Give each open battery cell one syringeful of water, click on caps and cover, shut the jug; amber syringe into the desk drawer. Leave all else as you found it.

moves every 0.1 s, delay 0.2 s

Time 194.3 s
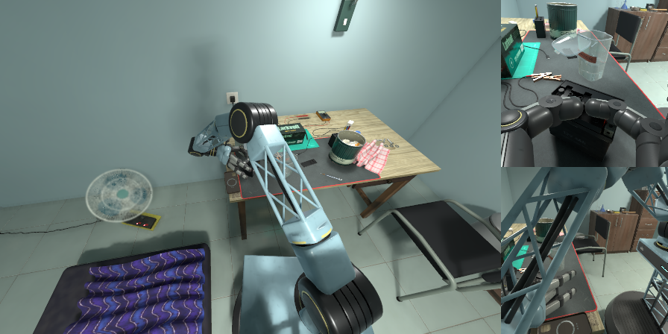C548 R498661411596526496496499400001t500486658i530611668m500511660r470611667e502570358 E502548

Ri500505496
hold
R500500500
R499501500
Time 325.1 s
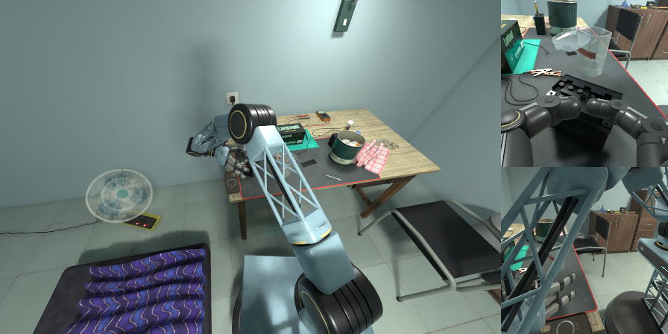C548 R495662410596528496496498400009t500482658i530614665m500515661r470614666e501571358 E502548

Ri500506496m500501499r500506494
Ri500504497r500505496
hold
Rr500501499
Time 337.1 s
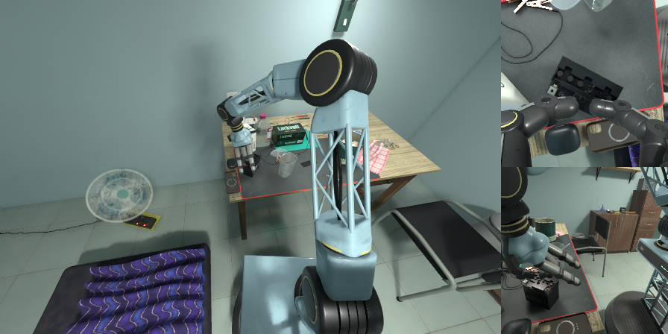C548 R499657411522597494496494400012t500481658i530624657m500516660r470625657e549532339 E502548

R505503500499501522500
R504503501499501518500
R503503501500500512500
R502502500500500506500
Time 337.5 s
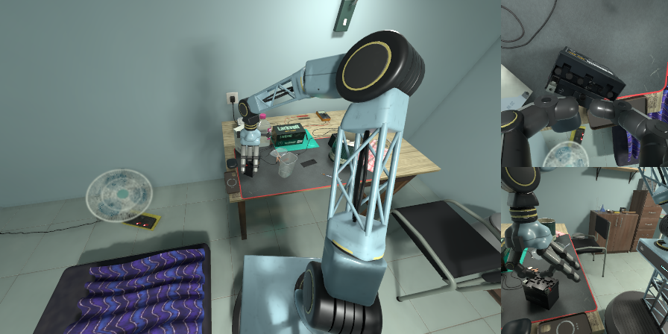C548 R499658411493600494496493400012t500481658i530624657m500516660r470625657e565530336 E502548

hold
hold
hold
R500505500501500501500
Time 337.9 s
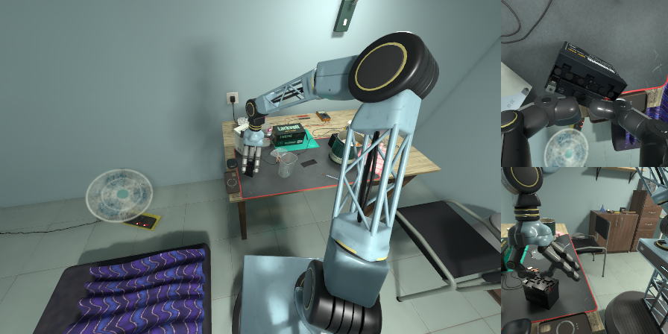C548 R500658411488599494496493400012t500481658i530624657m500516660r470625657e569530336 E502548

R500509500502500501500
R501511500502500501500
R501509499502500501500
R501506500
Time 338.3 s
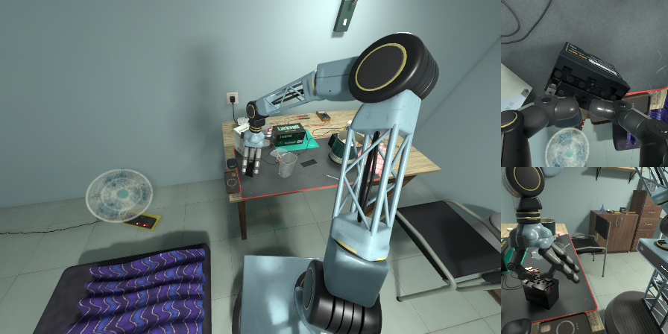C548 R500661411487599496497495400012t500481658i530624657m500516660r470625657e569531336 E502548

hold
hold
hold
hold
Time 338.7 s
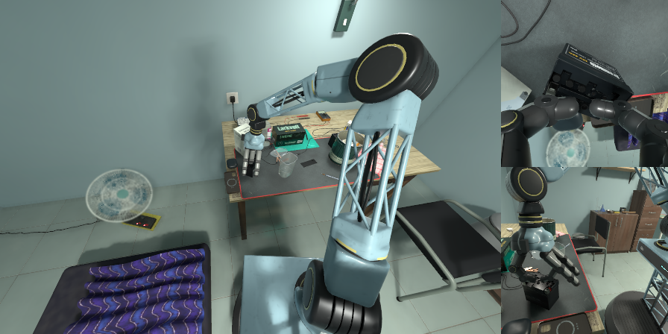C548 R500662411486599497496496400012t500481658i530624657m500516660r470625657e570531337 E502548

R500501500
R500502500
R500503500
R500503500
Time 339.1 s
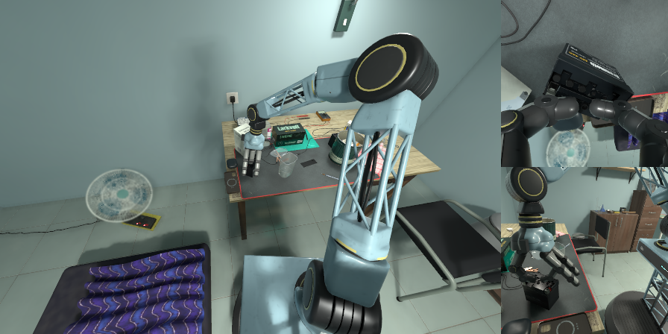C548 R500663411486599497497496400012t500481658i530624657m500516660r470625657e570531337 E502548

R500503499
R500499499
R500499499
hold
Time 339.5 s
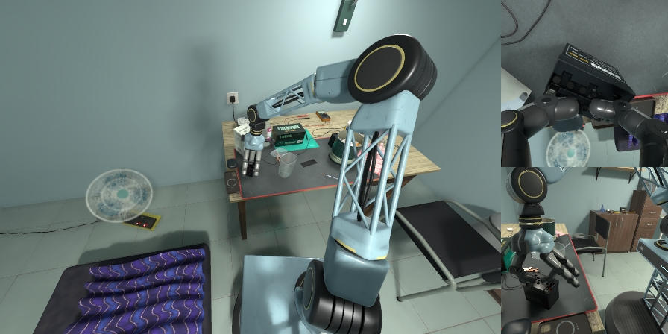C548 R500663411486599497496496400012t500481658i530624657m500516660r470625657e570531337 E502548

hold
hold
Rt500501500
hold
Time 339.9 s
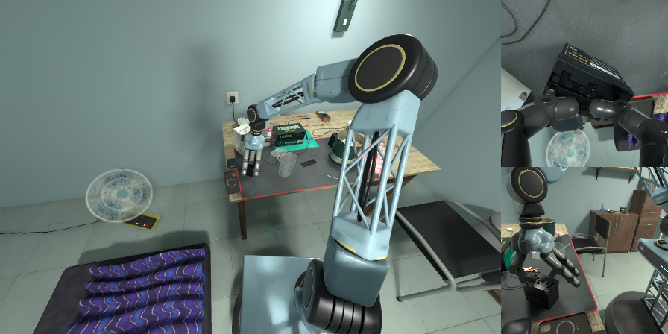C548 R500663411486599497496496400012t500481658i530624657m500516660r470625657e570531337 E502548

hold
R500499500
hold
hold
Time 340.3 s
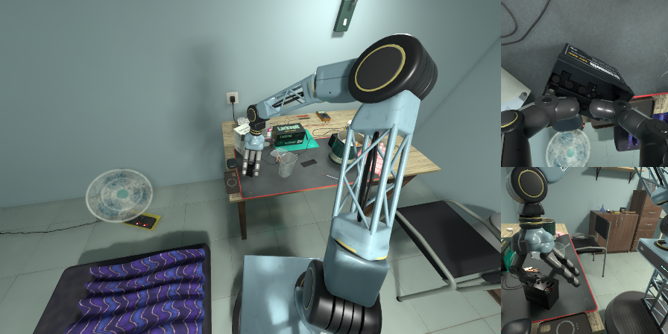C548 R500663411486599497497496400011t500482658i530624657m500516660r470625657e570531337 E502548

hold
Rt500502500m500498500
Rt500505500m500495500
hold
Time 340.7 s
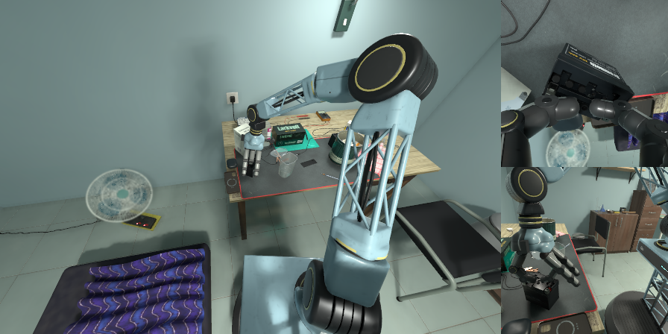C548 R500663411486599497496496400011t500482658i530624657m500516660r470625657e570531337 E502548

Rt500504500m500495500
Rt500504500m500495500
Rt500504500m500495500
Rt500500499i500499501m500497498r500499501
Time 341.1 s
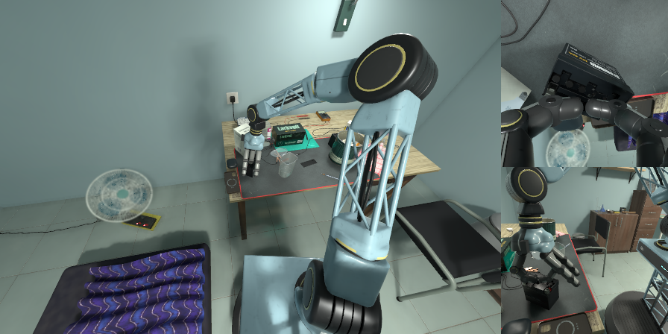C548 R500663411486599497497496400002t500486658i530624657m500511661r470625657e570531337 E502548

Rt500501498i500495504m500496497r500496504
Ri500493505r500494505
R500498500i500493506m500497498r500494505
R500495500i500495504r500494504
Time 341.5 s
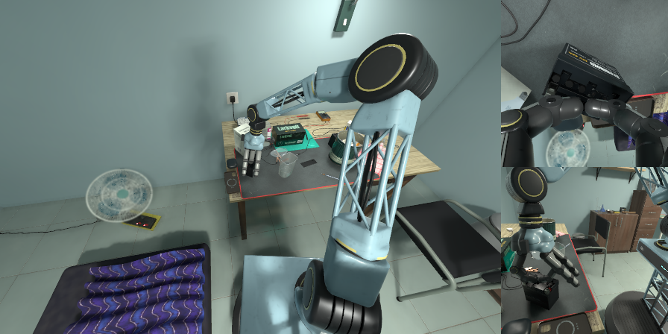C548 R500663411486599497497496400001t500486658i530620660m500510660r470621660e570531337 E502548

R500493500i500495504r500494505
R500492500i500493505r500494504
hold
Ri500495504r500498501
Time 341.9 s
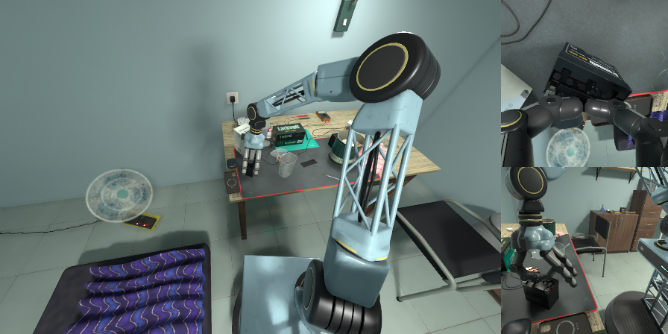C548 R500661411486599497496496400001t500486658i530613666m500510660r470614666e570530336 E502548

Rr500497502
hold
hold
R499497500500500495500
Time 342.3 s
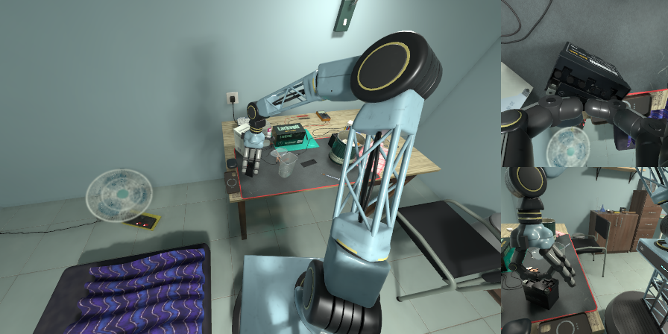C548 R500660411486599497496496400001t500486658i530609669m500510660r470610669e570530336 E502548

R498494500500500488500
R495493499500499482500e466499504
R495495499500499478500e461504508
R496497500500500475500e462511515
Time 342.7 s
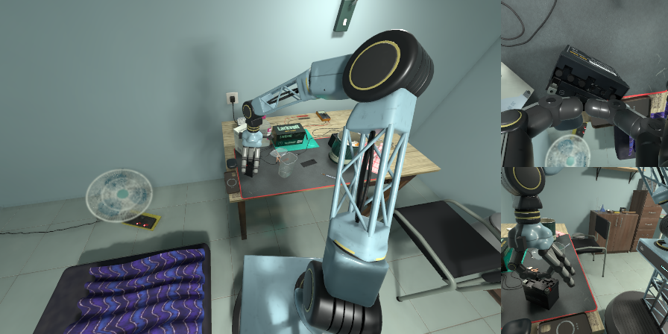C548 R499658411499600496497496400001t500486658i530608670m500510660r470609669e562529336 E502548

R495498500500500474500e461516519
R495499500500499473500e456519520
R495500500499499471500
R494501500500499470500
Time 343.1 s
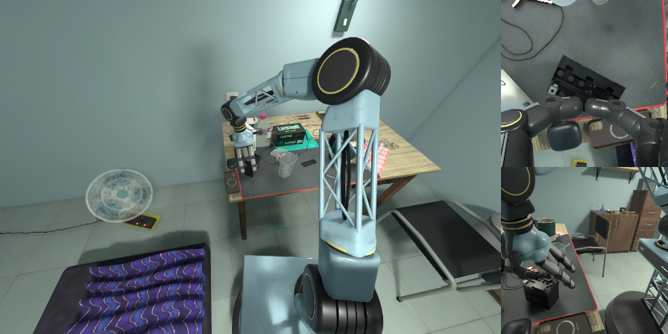C548 R499657411532594496496497400001t500486658i530608670m500510660r470609669e547535342 E502548

R494502500500499469500
R494503499500499467500
R494504499500500466500
R494505500500499466500
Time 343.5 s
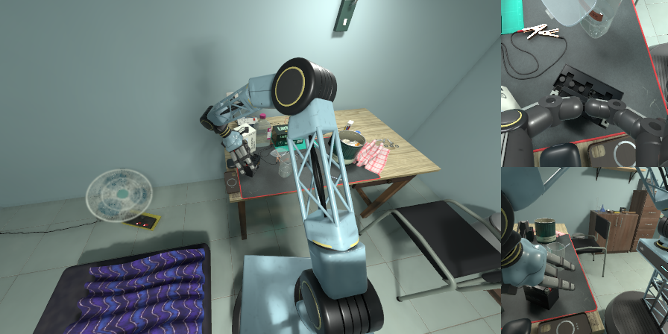C548 R497657411567574495496497400001t500486658i530608670m500510660r470609669e525546350 E502548

R496505500500499469500e445542509
R496506499500499473500e456539508
R498506499500499480500e473533509
R499507499500499486500e488528511
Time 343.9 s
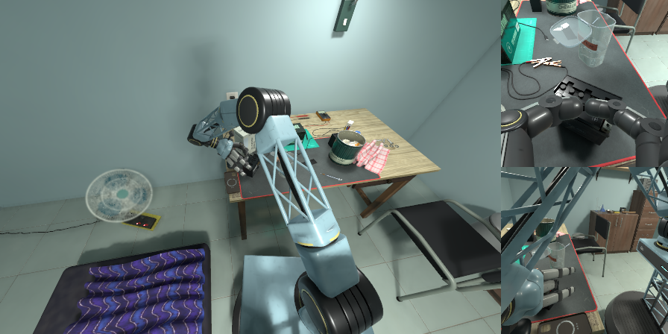C548 R496659411591541495496498400001t500486658i530608670m500510660r470609669e505562354 E502548

R500504500500500491500
hold
R500500499
hold
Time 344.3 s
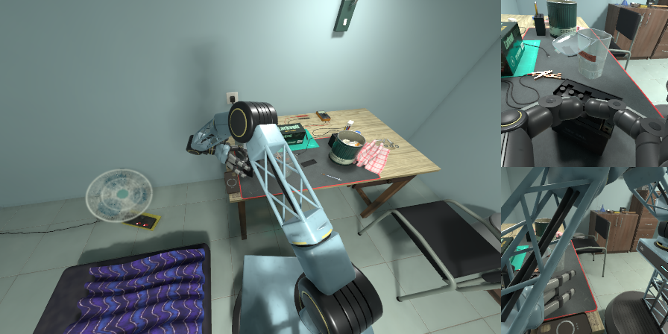C548 R496660411596528496496498400001t500486658i530608670m500510660r470609669e502570357 E502548

R500501500
hold
hold
R501500500
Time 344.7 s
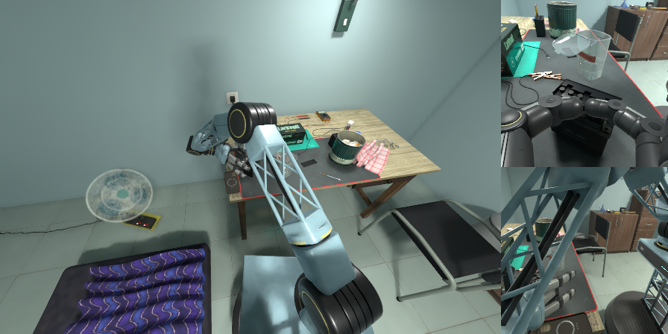C548 R496660411596528496496498400001t500486658i530608670m500510660r470609669e501570357 E502548

hold
hold
hold
R500502500
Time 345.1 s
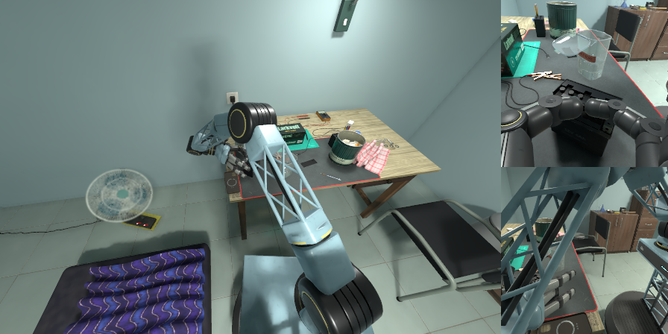C548 R496660411596528496496498400001t500486658i530608670m500510660r470609669e501570357 E502548

R500503500500499500500
R500503500
hold
R501500500
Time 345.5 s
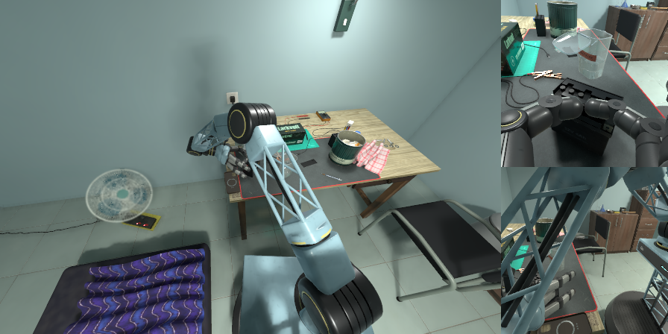C548 R496661411596528497497498400001t500486658i530608670m500510660r470609669e501570357 E502548

hold
hold
hold
hold
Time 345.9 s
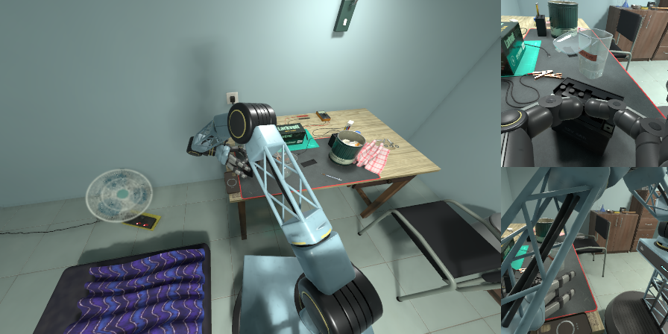C548 R496661411596528497497498400001t500486658i530608670m500510660r470609669e501570357 E502548

R500499499
hold
hold
R500500500
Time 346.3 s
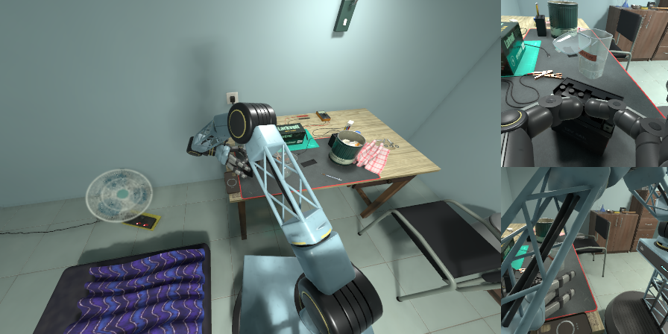C548 R496661411596528497497498400001t500486658i530608670m500510660r470609669e501570357 E502548

hold
hold
R500500500t500501499m500498499
Rt500500499m500499500
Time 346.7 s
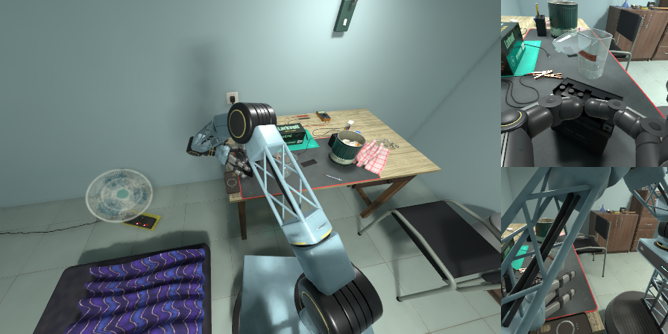C548 R496661411596528497497498400001t500486658i530608670m500510660r470609669e501570357 E502548

Rt500499500m500501500
hold
Rt500498500i500501499m500502500r500501499
Rt500496500i500508494m500505500r500508494
